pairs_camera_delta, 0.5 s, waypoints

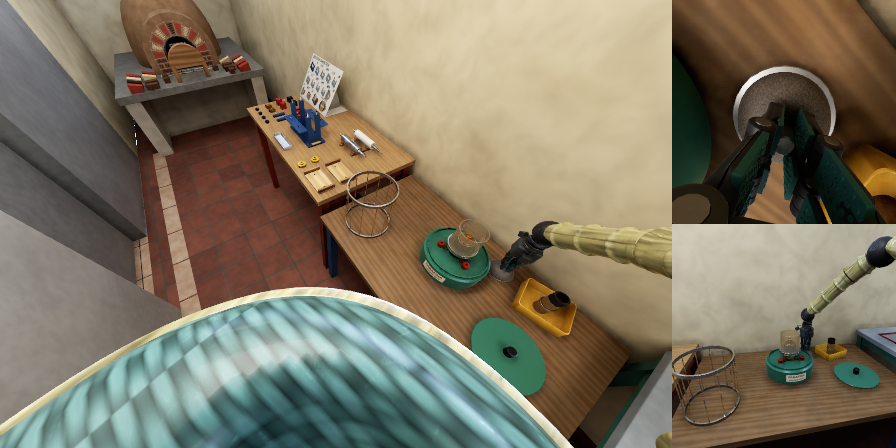R 726 171 948, 0 60 80, 85 42 -32, 12. Base. Camera 1621, 0 -61 -79

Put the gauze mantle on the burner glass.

position x=+0 y=-10 z=-13 rotation rx=+0.0 ry=+0.1 rz=+0.0 grip=-12 | base forward=+0 left=+0 turn_left=+0.0
